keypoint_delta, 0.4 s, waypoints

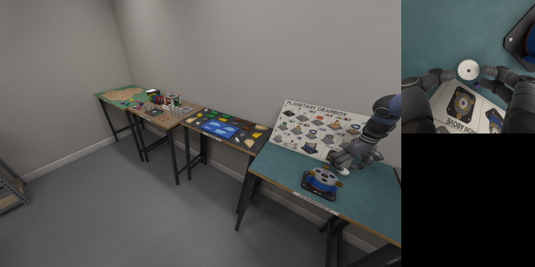R 749 570 517, -1 100 0, -100 -1 6, 48, tips 0 -36 159, 15 35 160, -15 34 160. Base. Camera 614, 0 56 83, 100 1 0

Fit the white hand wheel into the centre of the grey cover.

R499516500504500500495500501t500500500i500500500m500501500 B500500500
